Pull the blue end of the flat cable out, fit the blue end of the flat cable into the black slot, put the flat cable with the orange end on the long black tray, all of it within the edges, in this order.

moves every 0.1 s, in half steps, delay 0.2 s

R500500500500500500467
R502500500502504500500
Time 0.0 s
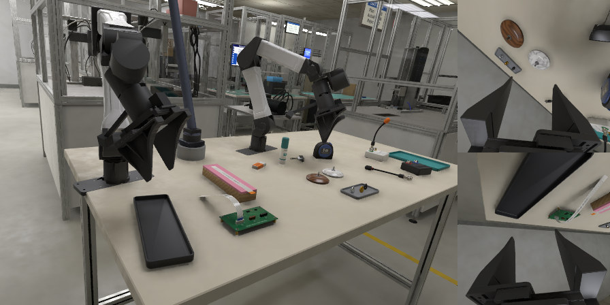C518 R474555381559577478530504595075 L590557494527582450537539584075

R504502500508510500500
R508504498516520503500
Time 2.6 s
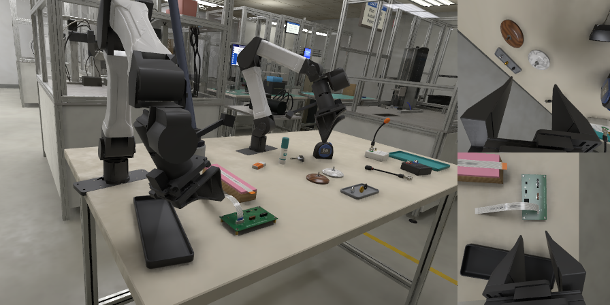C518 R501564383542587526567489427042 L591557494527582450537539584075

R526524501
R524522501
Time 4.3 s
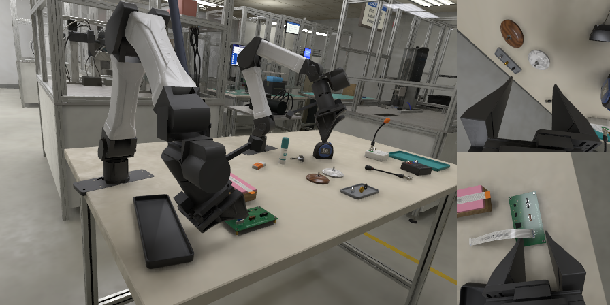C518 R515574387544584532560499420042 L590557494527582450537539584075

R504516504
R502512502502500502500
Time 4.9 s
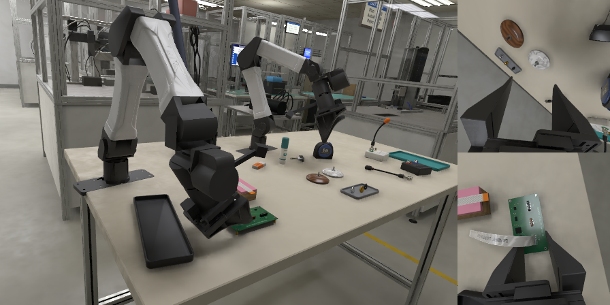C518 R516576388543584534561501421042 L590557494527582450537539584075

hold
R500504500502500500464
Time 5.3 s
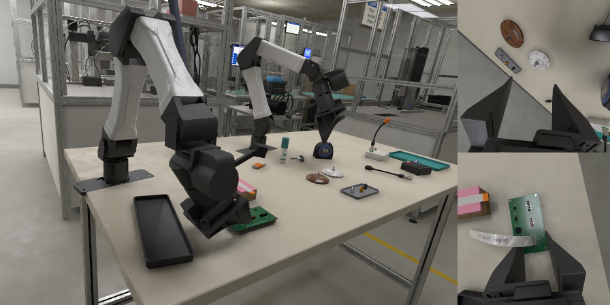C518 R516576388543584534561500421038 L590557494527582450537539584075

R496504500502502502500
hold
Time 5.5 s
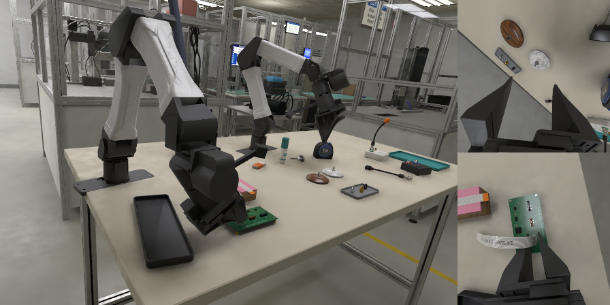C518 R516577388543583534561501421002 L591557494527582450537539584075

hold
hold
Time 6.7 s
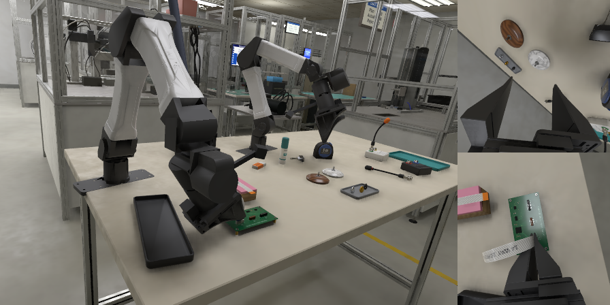C518 R515577388543583534561501420002 L590557494527582450537539584075

hold
R498504498
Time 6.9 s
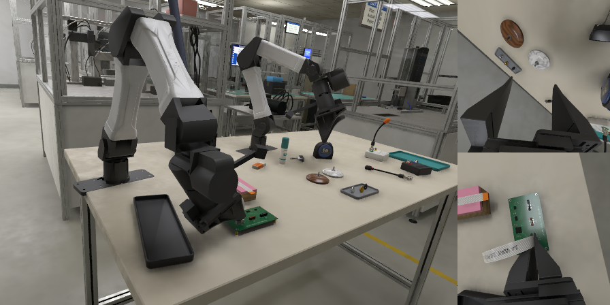C518 R515577389543583535561502421000 L590557494527582450537539584075

hold
hold
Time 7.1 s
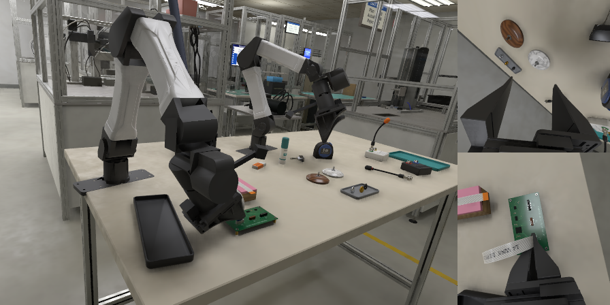C518 R515577388543583535561502420000 L590557494527582450537539584075

hold
hold
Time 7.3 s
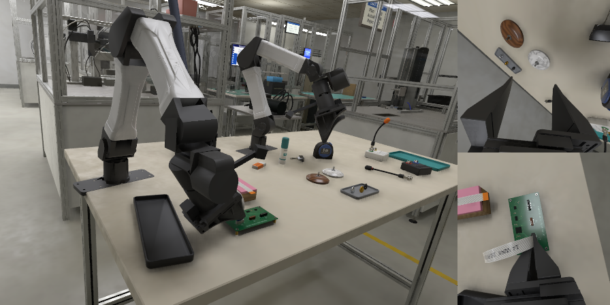C518 R515577388543583535561502420000 L590557494527582450537539584075

R502492498502500496500
R508480496500500492500
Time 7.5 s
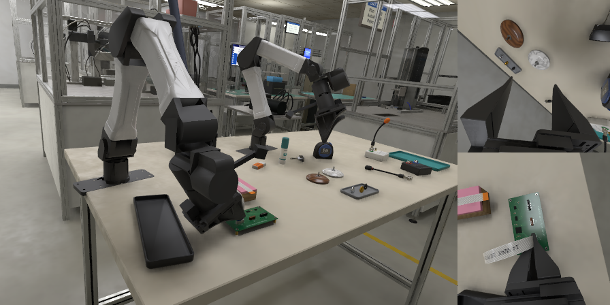C518 R515577388543583535561502420000 L590557494527582450537539584075

R512470496500500488500
R516460495501500484500
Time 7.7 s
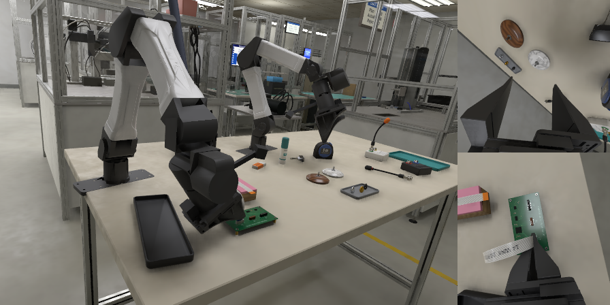C518 R515577388543583535561502421000 L590557494527582450537539584075

R518454495
R518452495503502482500
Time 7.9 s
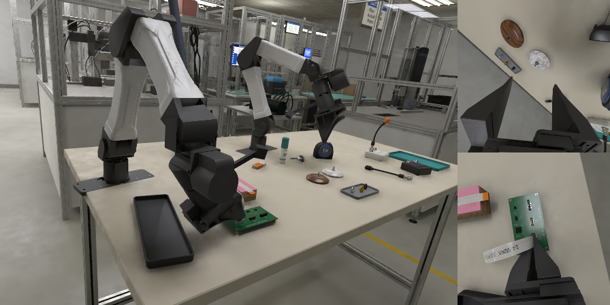C518 R515577388543583534561501421000 L590557494527582450537539584075

R520450493
R522448493501500480500
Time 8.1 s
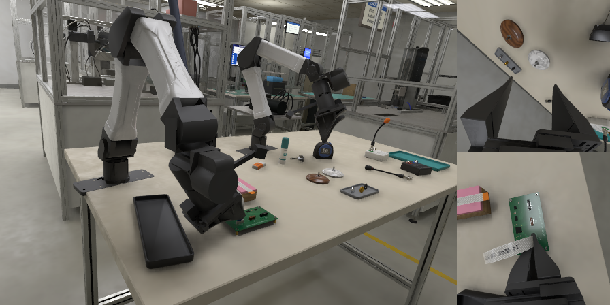C518 R515576388543583535561502421000 L590557494527582450537539584075

R518458493497500484500
R510466494496500488500
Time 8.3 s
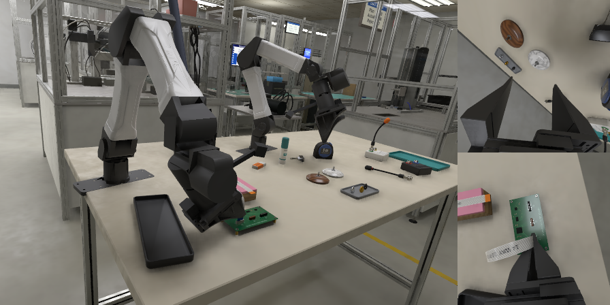C518 R517574388546581536560501420000 L591557494527582450537539584075

R506478496498502492500
R504486498500502494500
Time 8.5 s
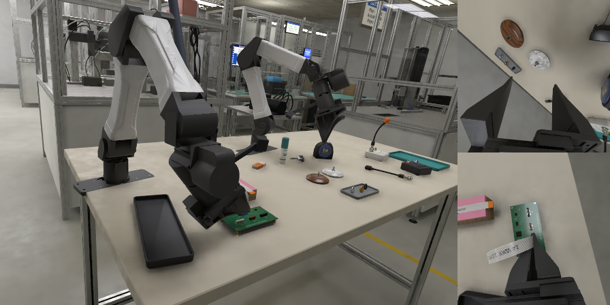C518 R518570388550579535560497420000 L590557494527582450537539584075

R502488498
hold
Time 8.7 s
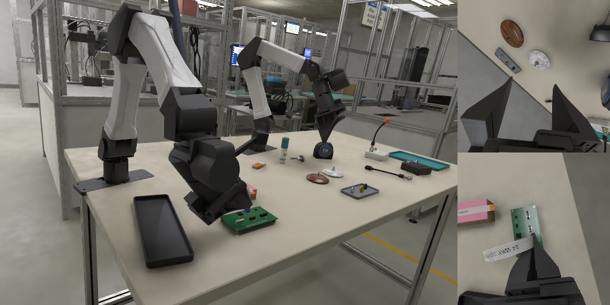C518 R518569387551579535560496420000 L590557494527582450537539584075

hold
hold
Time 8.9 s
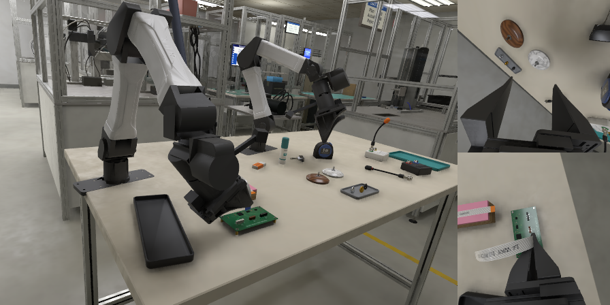C518 R519569387552578535560496420000 L590557494527582450537539584075

hold
hold
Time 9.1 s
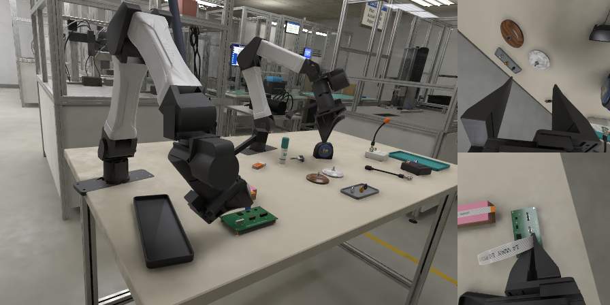C518 R519569387552578535560496420000 L590557494527582450537539584075

R506498504500500500500
R514502510498500502500
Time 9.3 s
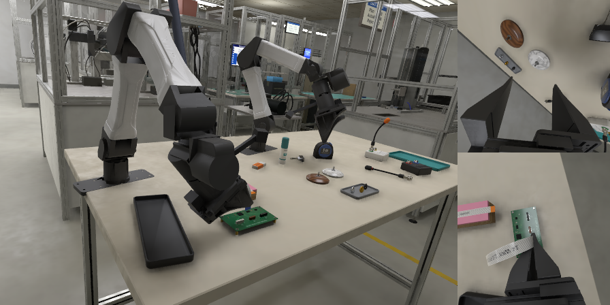C518 R519569387552578535560496420000 L590557494527582450537539584075

R521508521498500508500
R529514533498498512500
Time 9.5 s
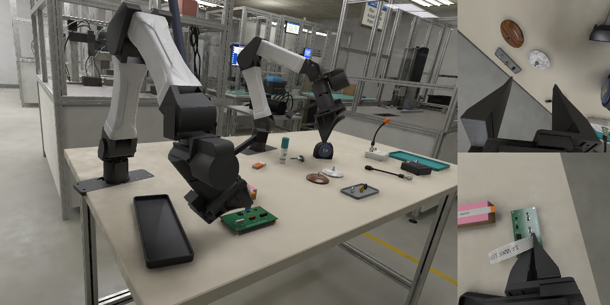C518 R519569388551578535560497420000 L590557494527582450537539584075

R533518537498498514500
R531518531498498512500
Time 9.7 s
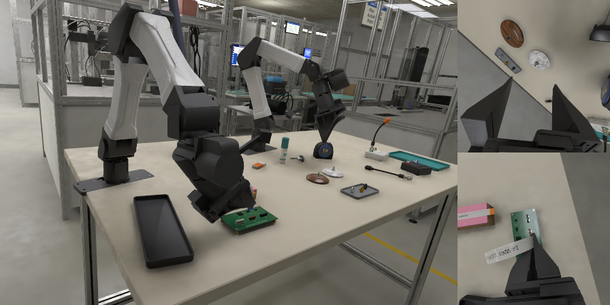C518 R521570390549580535560498420000 L590557494527582450537539584075

R527518521500500508500
R524516515500500504500
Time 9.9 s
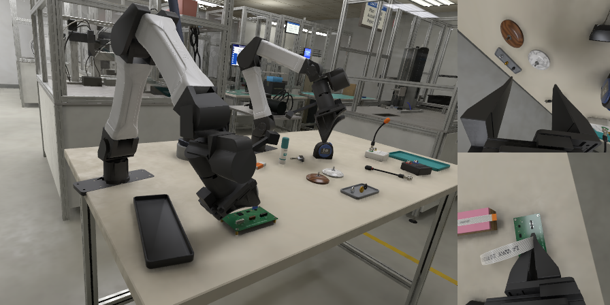C518 R525571394545582535561500421000 L590557494527582450537539584075

R518514511
R514510506
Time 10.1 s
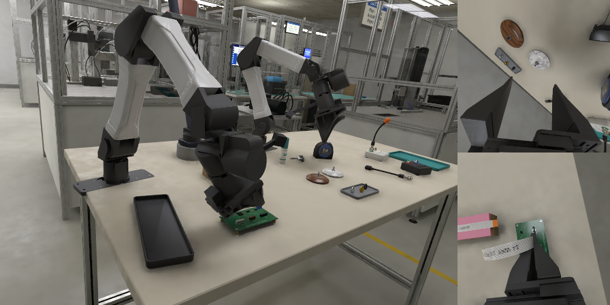C518 R527573396543583535561502421000 L591557494527582450537539584075

R510508502
R506508502
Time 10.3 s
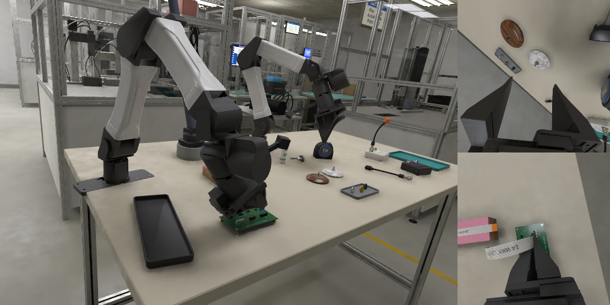C518 R528574397543583535561502421000 L590557494527582450537539584075

hold
hold
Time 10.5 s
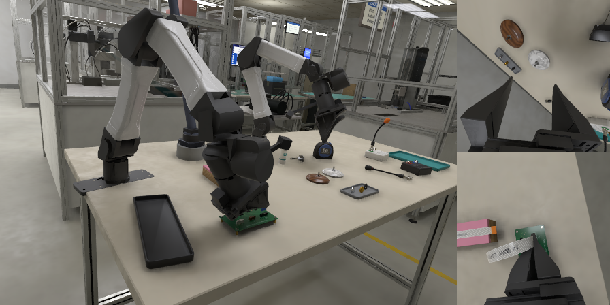C518 R529574398543583535561501421000 L590557494527582450537539584075

hold
R500510500
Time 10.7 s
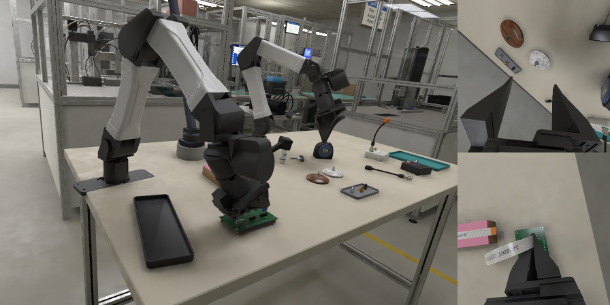C518 R529574398543583535562501421000 L590557494527582450537539584075

R500514502502500504500
R498514502
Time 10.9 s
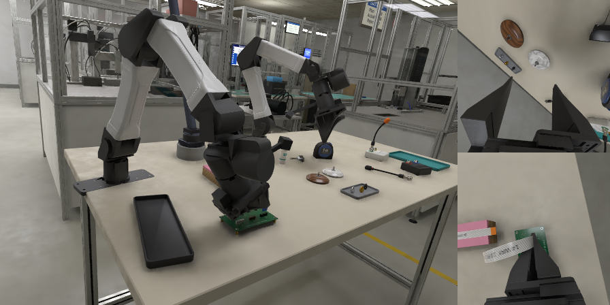C518 R529574398543583535562501421000 L590557494527582450537539584075

R498512502502502504500
R500510500
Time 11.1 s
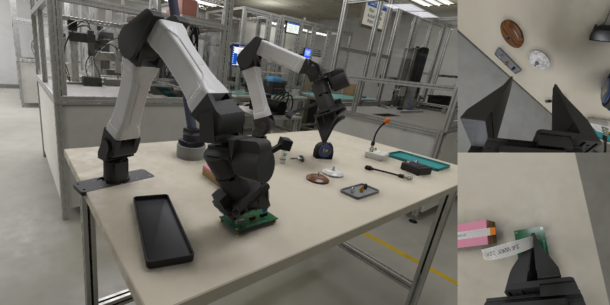C518 R529575398542583536562502421000 L590557494527582450537539584075

R498514500500500504500
R494520502500500506500
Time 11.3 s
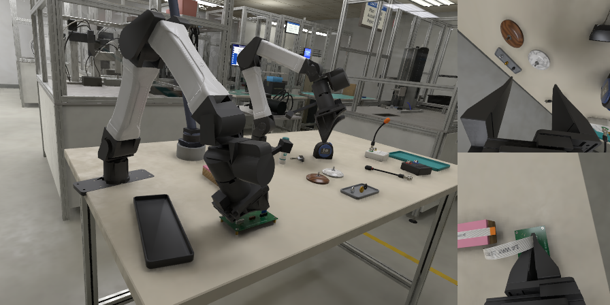C518 R529575398542583536561503421000 L591557494527582450537539584075

R490526500500500510500
R488528502
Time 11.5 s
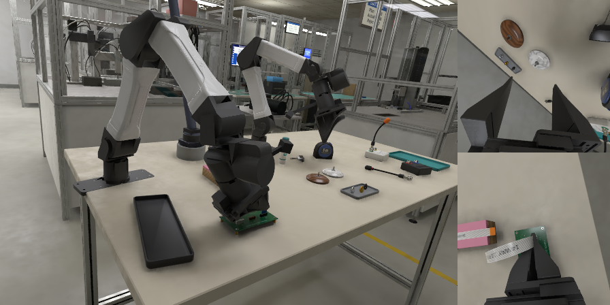C518 R529576398542583536561503421000 L590557494527582450537539584075

R486530502500500512500
R474538493497502518500
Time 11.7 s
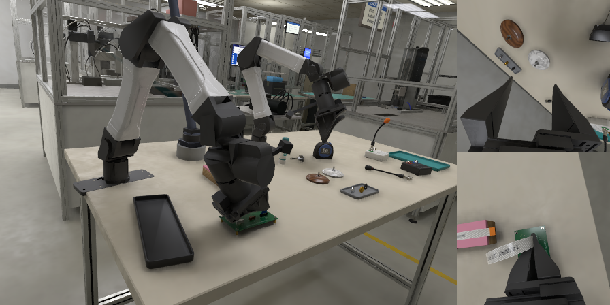C518 R529576398542583536561504421000 L591557494527582450537539584075

R462546487495504524500
R462546489493504524500
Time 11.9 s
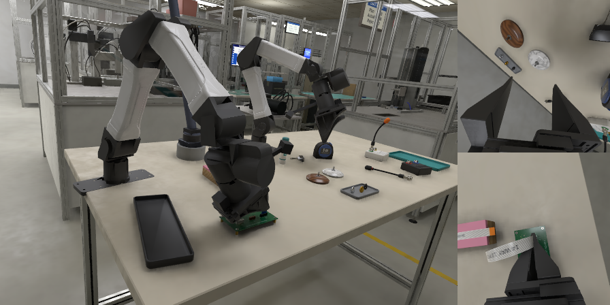C518 R529576398542584536561504421000 L590557494527582450537539584075

hold
R470544495495502520500
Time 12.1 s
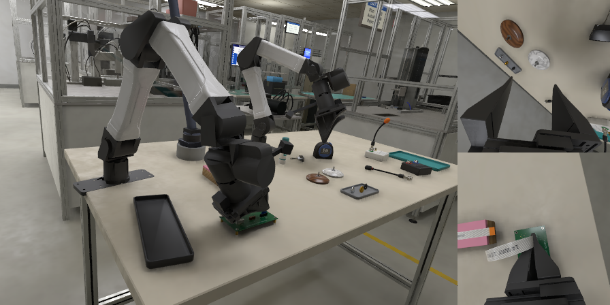C518 R529576397541584536561504421000 L591557494527582450537539584075

R474540499497502518500
R474540499
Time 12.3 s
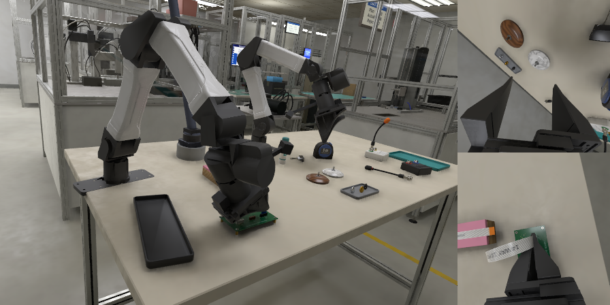C518 R529576397541584535561504421000 L590557494527582450537539584075

R474540497497502518500
hold
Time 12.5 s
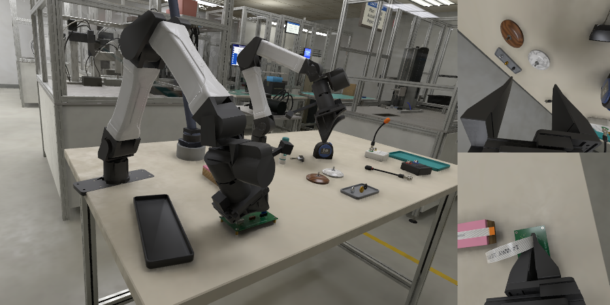C518 R529576398541584536561504421000 L591557494527582450537539584075

hold
hold
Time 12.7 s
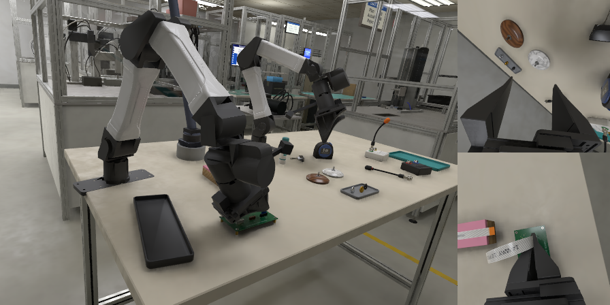C518 R529576398541584536561504421000 L591557494527582450537539584075

hold
hold
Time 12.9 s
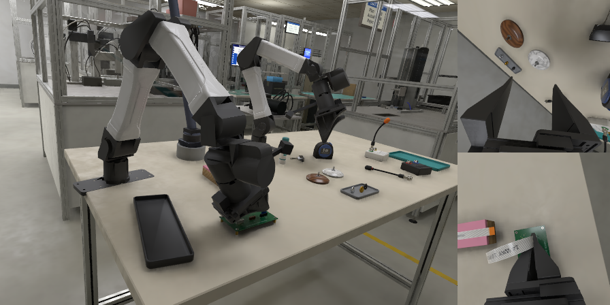C518 R529576397541584536561504421000 L590557494527582450537539584075

hold
hold
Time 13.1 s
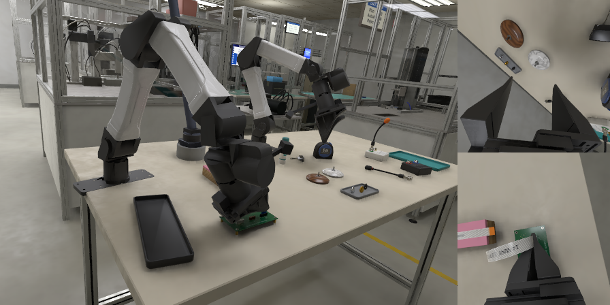C518 R529576397541584536561504421000 L590557494527582450537539584075

R474544501
R472550503499500518500
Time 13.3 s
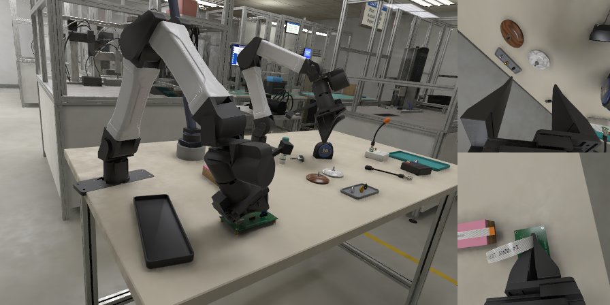C518 R529576397541584536561504421000 L590557494527582450537539584075

R464558501499502522500
R458570503497502530500
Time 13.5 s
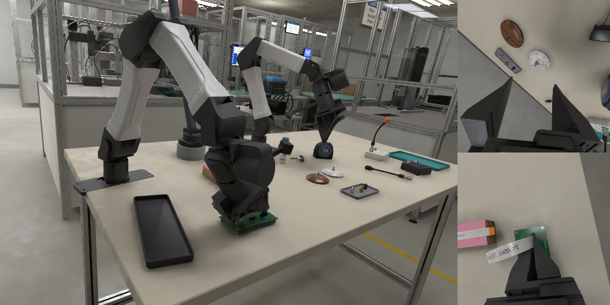C518 R529576398541584536561504421000 L590557494527582450537539584075

R450580504495502534500
R442588500495502540500
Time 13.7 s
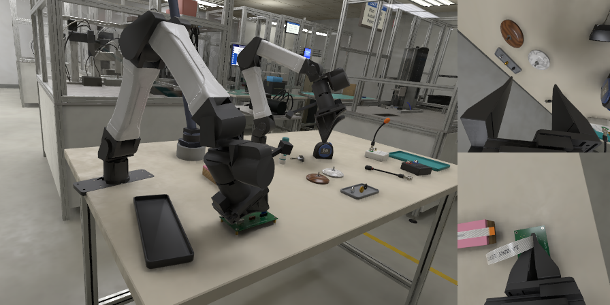C518 R529577398542584536561504421000 L591557494527582450537539584075

R432598500493502544500
R426604502492502548500
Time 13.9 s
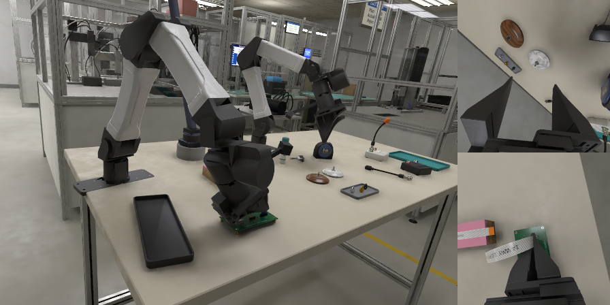C518 R529577398541584536561504421000 L590557494527582450537539584075

R426604504
R424604502492502550500
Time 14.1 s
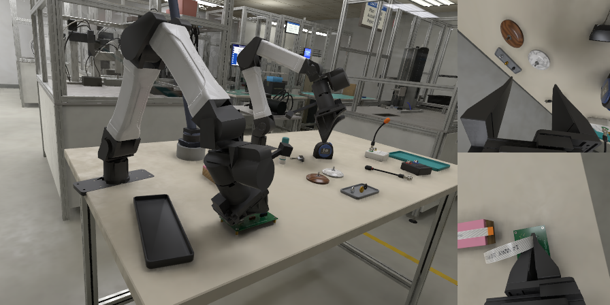C518 R529578398541584536561504421000 L590557494527582450537539584075

hold
hold
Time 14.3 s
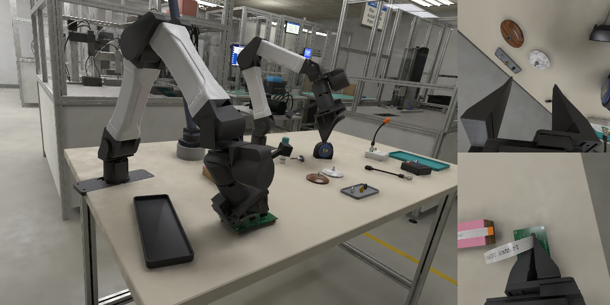C518 R529578398541584536561504421000 L591557494527582450537539584075

hold
hold
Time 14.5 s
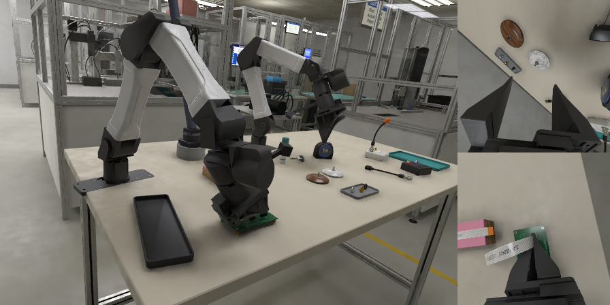C518 R529578398541584536561504421000 L590557494527582450537539584075

hold
hold
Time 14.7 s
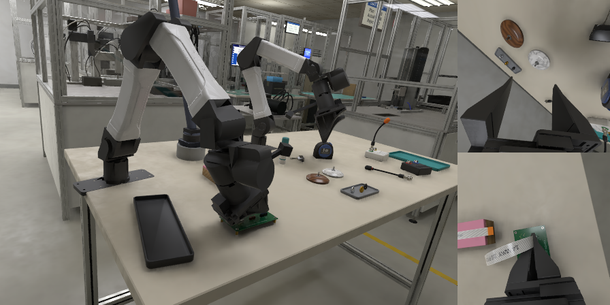C518 R529578398541584536561504421000 L590557494527582450537539584075

R438586502495502540500
R452566502495500530500
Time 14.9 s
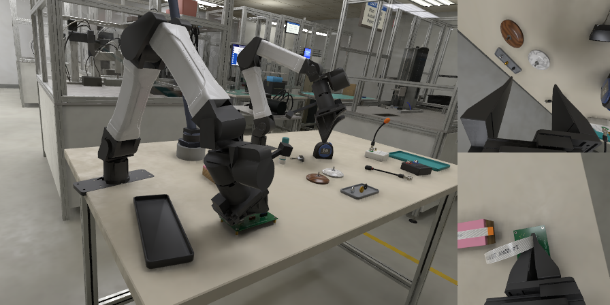C518 R529578398541584536561504421000 L590557494527582450537539584075

R468546505497500522500
R482526503500500514500
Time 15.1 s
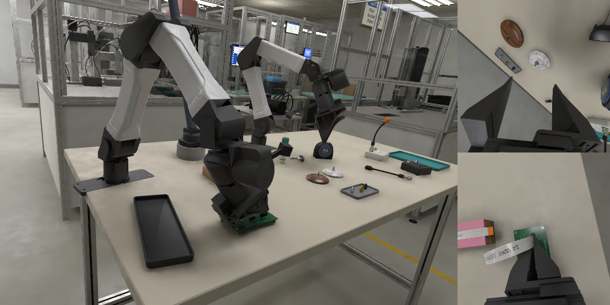C518 R529578397541584536561504421000 L590557494527582450537539584075

R494506500500500504500
R506488500500500498500
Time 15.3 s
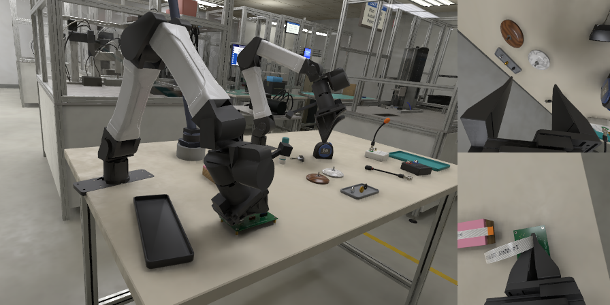C518 R529577398542584536562503421000 L590557494527582450537539584075

R508486500500500496500
hold
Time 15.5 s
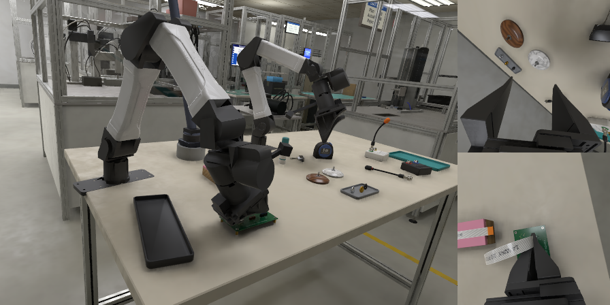C518 R529577398542583536562503421000 L590557494527582450537539584075

hold
hold
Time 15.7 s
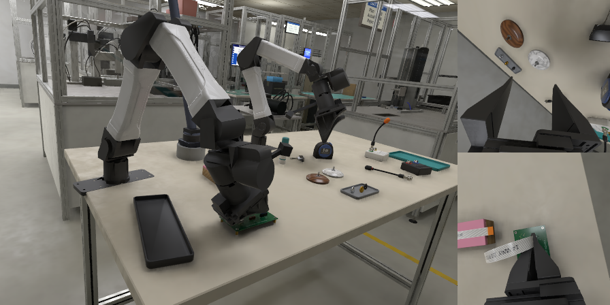C518 R529577398542583536562503421000 L591557494527582450537539584075

hold
hold
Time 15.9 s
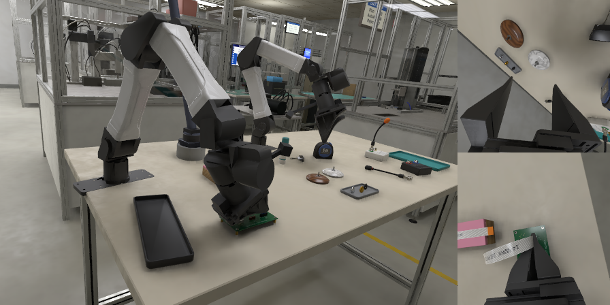C518 R529577398542583536562503421000 L590557494527582450537539584075

R506486500
R502496500500500500500
